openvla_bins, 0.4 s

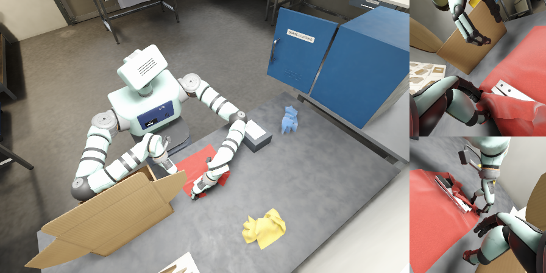R -147 173 952, -3 50 87, 66 66 -35, 40, tips 12 13 105, 18 65 106, 3 65 105. L -22 267 950, 6 61 79, 84 -45 29, 26, tips 13 -21 104, 18 -59 105, 3 -60 105. Base. Camera 925, -7 -60 -79

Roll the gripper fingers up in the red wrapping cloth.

128 128 128 128 128 128 126 128 128 128 128 128 128 128 128 128 127 128 128 128 128 128 14 128 125 129 127 131 128 128 132 128 128 128 128
